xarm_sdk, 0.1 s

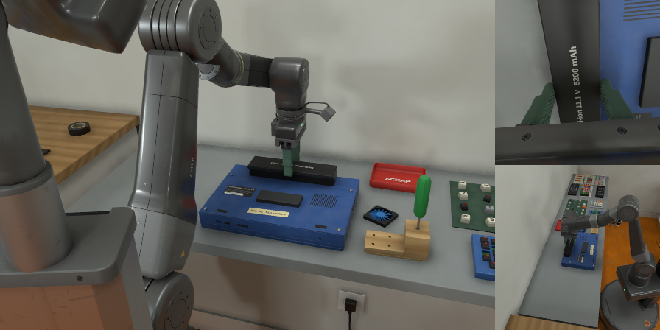R 514 -266 898, 0 0 -100, -94 33 0, 55. Base. Camera -486 -192 1438, 88 3 -47, 0 -100 -5
arm.set_servo_cartesian([513.6, -266.4, 897.7, -180.0, 0.2, -109.5])
arm.set_gripper_position(425)
base.move(0.0, 0.0, 0.0)

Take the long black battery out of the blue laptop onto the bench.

arm.set_servo_cartesian([519.2, -270.1, 937.9, -180.0, 0.2, -109.5])
arm.set_gripper_position(349)
base.move(0.0, 0.2, 0.0)
